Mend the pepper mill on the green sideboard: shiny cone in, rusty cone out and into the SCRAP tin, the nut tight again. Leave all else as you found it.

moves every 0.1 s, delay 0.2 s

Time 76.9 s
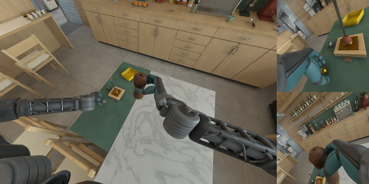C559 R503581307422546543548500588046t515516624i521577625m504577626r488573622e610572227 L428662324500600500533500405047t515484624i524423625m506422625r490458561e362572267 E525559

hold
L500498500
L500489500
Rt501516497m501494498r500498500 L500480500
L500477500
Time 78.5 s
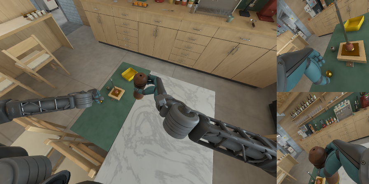C559 R503581307422546543548500588046t515516624i521577625m504577625r488573622e610572227 L428652324500600500533500405049t515487625i523417627m506430621r490460566e359571262 E525559

Li496493498m501505479
Lm501501492
Lm500500497
L501498500500499501500t500495502i500506502
L505491502499495504500t500484502i500512502
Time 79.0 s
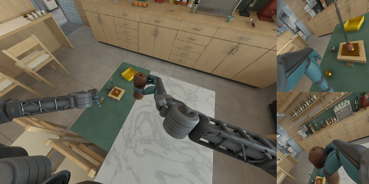C559 R503581307422546543548500588046t516516624i521577625m504576625r488573621e610572227 L428652324500600500533500405072t515512623i515394624m506457576r490460566e359571262 E525559

L510481507497490507500t500489501i500512501
L512471519497487505500t500489500i500511500
Rt500517497r500498500 L511466531500487500500i500503500
L504467541505492490500i500503500
L499471547510498482500i499500500
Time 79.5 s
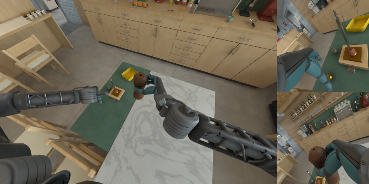C559 R503581307422546543548500588046t516516624i521577625m504576625r488573621e610572227 L431645327494600497544500410052t515499626i515408625m506456574r490460566e364570272 E525559

L494476550513501477500t500502500i500507500m500500499
L495480548515502475500t500499500i500501500m501500500
L503489532515503474500t500494500i501504500m500500499r500500499
L511500509514504475500t500498500i500498500m500500501r500500501
L516512480510505481500t500497500i500504500m500500499r500500499
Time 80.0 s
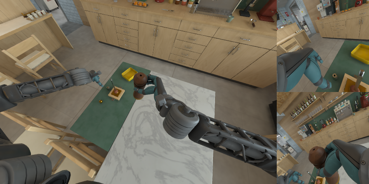C559 R503581307422546543548500588046t515516624i521577625m504577625r488573622e611572227 L433631352524596514549500413047t515497625i515414626m506456574r490460566e362569268 E525559

L519521460506505488500t500502500i500498500m500500501r500500501
L522526460504504492500e496505487
L523528470503503494500e501504502
L520525486e506503514
L515520496
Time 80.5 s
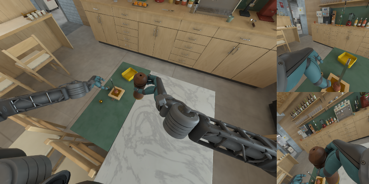C560 R503581307422546543548500588046t515516624i521577625m504577625r488573622e611572227 L442637344552581525543500410045t515494625i515413626m506456574r490460566e357571257 E525559

L508510501
hold
L499501500
hold
L500500501
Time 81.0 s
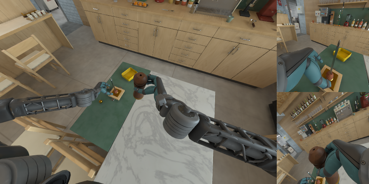C559 R503581307422546543548500588046t515516624i521577625m504577625r488573622e610572227 L449644340555580525541500409046t515495625i515412626m506456575r490460567e360571263 E525559

hold
L502503501t500496500i500504500
Rt499516497 L504507502
L506510503
L507511504t500497500i500504500
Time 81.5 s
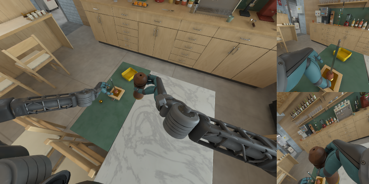C559 R503581307422546543548500588046t515516624i521577625m504577625r488573622e611572227 L449645340555580525542500409043t515493625i515414626m506456575r490460567e360571264 E525559

L507512503t500497500i500504500
L507512503i500504500
L507512503t500497500i500505500
L507511504t500497500i500505500
Rt501517498r500497499 L507511504t500496500i500505500
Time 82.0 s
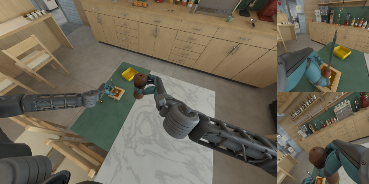C559 R503581307422546543548500588046t514516624i521577625m504577625r488573622e610572227 L452651342555580525541500409036t515489625i515420626m506456575r490460567e364571271 E525559

L506511503t500496500i500506500
L504508502t500496500i500506500
L502504501t500496500i500506500
Lt500495500i500506500
Lt500495500i500506500
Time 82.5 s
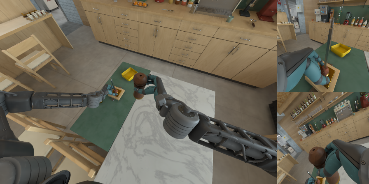C559 R503581307422546543548500588046t514516624i521577625m504577625r487573621e610572227 L455657343555580525542500409026t515483625i516429626m506456575r490460567e368572277 E525559

Lt500495500i500506500
Rt502517497 Lt500495500i500501500
Lt500495500
Lt500498499i500506498m500500499
Lt500495498i501512497m500500498r500500498
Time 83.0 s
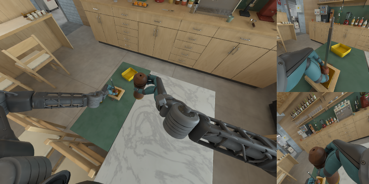C559 R503581307422546543548500588046t515516624i521577625m504577625r487573621e611572227 L455657344555580526542501409018t515477625i515432626m506456575r490460567e368572278 E525559

Lt500491498i501516496m500500497r500500497
Lt501488497i502515496m500500497
Lt501488498m500500497r500500497
Lm500500497r500500497
Lm500500497r500500497
Lm500500497r500500497
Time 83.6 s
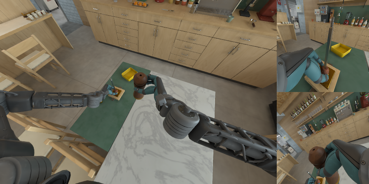C559 R503581307422546543548500588046t515516624i521577625m504577625r487573621e610572227 L455657344555580526542501409016t515476624i515435626m506456571r490460563e368572278 E525559

L501495499
L500488499m500500497r500499497
L500478499
L500468499m500500497r500499498
L500461499
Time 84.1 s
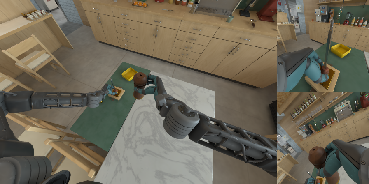C559 R503581307422546543548500588046t515516624i521577625m504577625r487573621e610572227 L455655344555580526542501409016t515476624i515434626m506456567r490459559e368572277 E525559

L500458499m500499498r500499499
L500456500
L500455500
L500456499
L500456499
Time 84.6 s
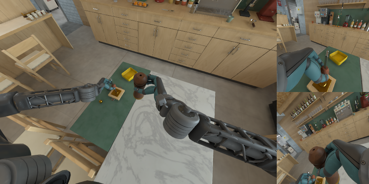C559 R503581307422546543548500588046t515516624i521577625m504577625r487573621e610572227 L455635344555580525542500409016t515476624i515435626m507455563r490458557e362570268 E525559

L500456500
L501456502
L506469511500505501500
L514491526499515503500
L521511538499523505500
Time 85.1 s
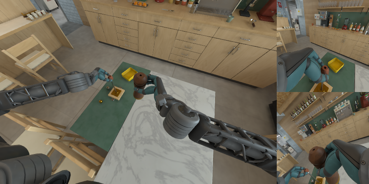C559 R503581307422546543548500588046t515516624i521577625m504577625r487573621e610572227 L456612344555580525541500409017t515477624i515435626m507455563r490458556e360569264 E525559

L524523543499526506500
L524529544500527506500
L525531544500527506500
Re500500500 L524530544501526506500e539496542
L523528542502524506500
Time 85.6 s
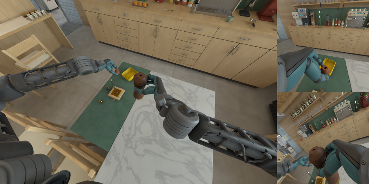C559 R503581307422546543548500588046t515516624i521577625m504577625r487573621e610572227 L466617361553585502504500400017t515477624i515435626m507455563r490458556e369567279 E525559

L522526541502523506500
L522528539502523506500e549522532
L522528537503523505500
L520530531503520504500
L517530526503517503500
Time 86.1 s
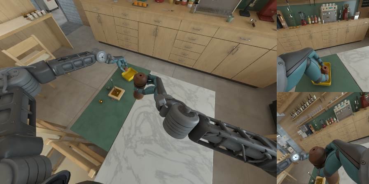C559 R503581307422546543548500588046t515516624i521577625m504577625r487573621e610572227 L478632382540590482460500408017t515477624i515435626m507455563r490458556e392570299 E525559

L510529518502512503500
L504525510
L500516504
hold
L499500502
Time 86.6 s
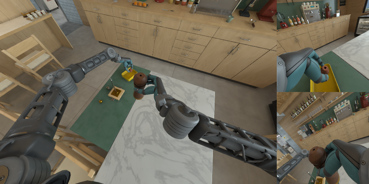C559 R503581307422546543548500588046t515516624i521577625m504577625r487573621e610572227 L485646392531592475438500422017t515477624i515435626m507455563r490458556e417583307 E525559

hold
hold
L500510496
L500519492
L500525492
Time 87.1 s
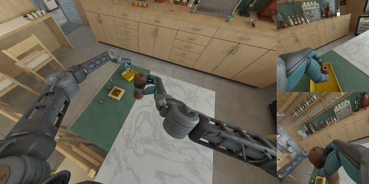C559 R503581307422546543548500588046t515516624i521577625m504577625r487573621e610572227 L485649393530592476438500422017t515477624i515435626m507455563r490458556e418584307 E525559

L500524496
L501520499
L500514500
L500507500
hold
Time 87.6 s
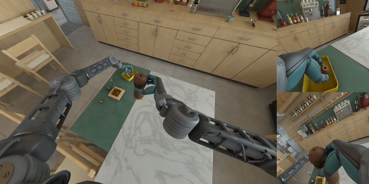C559 R503581307422546543548500588046t515516624i521577625m504577625r487573621e610572227 L485659390530592476438500422017t515477624i515435626m507455563r490458556e419590306 E525559

L500500501
hold
hold
Lt501491498i502510498r500499499
Lt500497499i500503499r500499500
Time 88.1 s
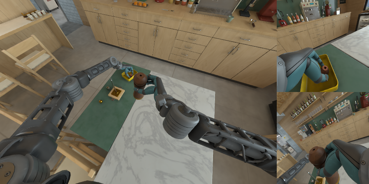C559 R503581307422546543548500588046t515516624i521577625m504577625r487573621e610572227 L485662390530592476438500422017t515477624i515435626m507455563r490458556e420591306 E525559

Lt500501500i500499500r500501500
Lt500503500i500497500r500501501
Lt500505500i500495500
Lt500515500i500482500m500501505r500501504
Lt500516500i500479500m500500506r500501505
